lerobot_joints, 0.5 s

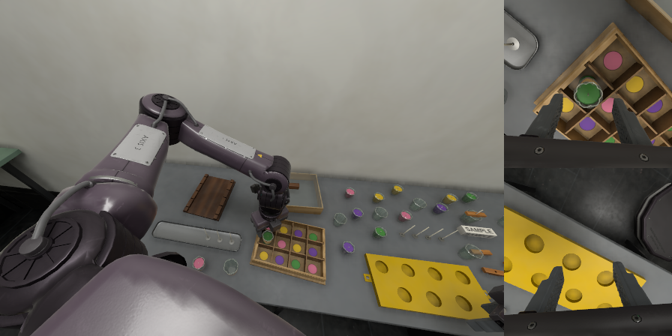R joints 94 70 -107 96 -76 0 57, 454 -402 1003, 0 -1 -100, -85 52 0, 58. L joints 90 39 -115 113 -67 -10 40, 394 149 949, 1 0 -100, 85 -52 0, 58. Torso joints 853. Base. Head 32 46. Camera 124 41 1565, 58 37 -73, 54 -84 0
{"right_j1.pos": 94.0, "right_j2.pos": 70.0, "right_j3.pos": -107.3, "right_j4.pos": 95.5, "right_j5.pos": -76.4, "right_j6.pos": -0.3, "right_j7.pos": 56.7, "right_grip.pos": 52, "left_j1.pos": 90.3, "left_j2.pos": 39.3, "left_j3.pos": -114.9, "left_j4.pos": 112.8, "left_j5.pos": -66.9, "left_j6.pos": -9.7, "left_j7.pos": 40.0, "left_grip.pos": 53, "t1.pos": 853.3, "forward.pos": 0.0, "left.pos": 0.0, "turn_left.pos": 0.0, "pan.pos": 32.4, "tilt.pos": 46.3}

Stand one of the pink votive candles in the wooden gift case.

{"right_j1.pos": 91.9, "right_j2.pos": 64.9, "right_j3.pos": -107.6, "right_j4.pos": 93.3, "right_j5.pos": -73.9, "right_j6.pos": -0.2, "right_j7.pos": 80.4, "right_grip.pos": 52, "left_j1.pos": 94.7, "left_j2.pos": 43.4, "left_j3.pos": -117.1, "left_j4.pos": 113.9, "left_j5.pos": -66.6, "left_j6.pos": -6.7, "left_j7.pos": 17.0, "left_grip.pos": 53, "t1.pos": 854.6, "forward.pos": 0.0, "left.pos": 0.0, "turn_left.pos": 0.0, "pan.pos": 32.4, "tilt.pos": 46.3}
